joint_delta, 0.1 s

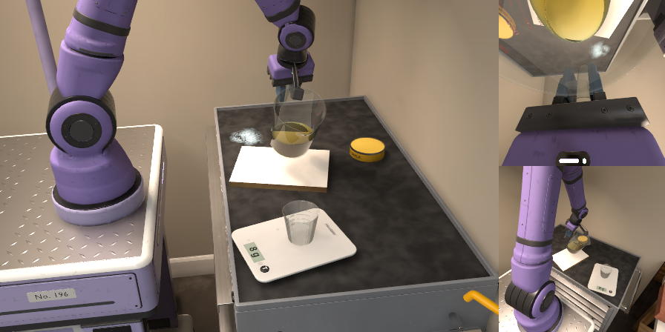R joints -9 19 7 126 34 36 69, 669 119 214, -5 37 -93, -99 -15 -1, 22. Camera 479 -1017 714, 7 85 -52, 99 -10 -4

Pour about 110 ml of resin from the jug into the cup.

R593479512537556528395478
